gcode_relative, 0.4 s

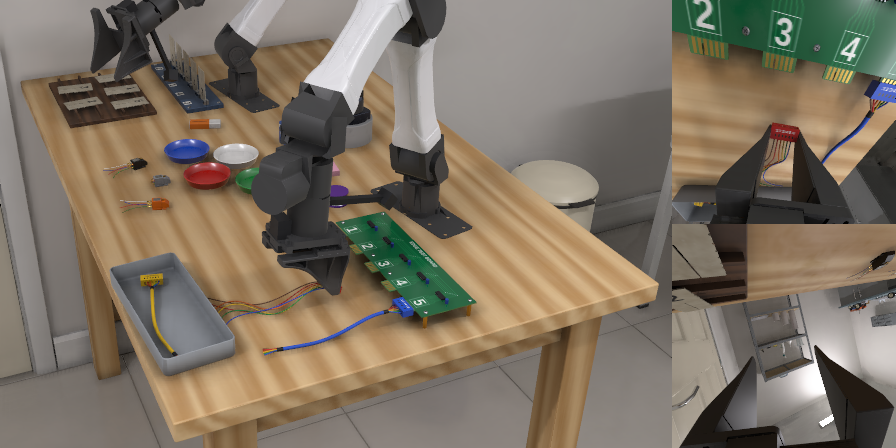R 356 -304 111, 91 23 -34, -22 97 6, 75. L 337 436 29, 11 5 -99, 18 98 7, 31. Camera 963 1331 767, -50 -70 -51, -82 57 1

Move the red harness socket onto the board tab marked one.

T2 G91 G1 X-7.5 Y-1.2 Z-1.6 A0.0 B1.6 C0.1 S21.3
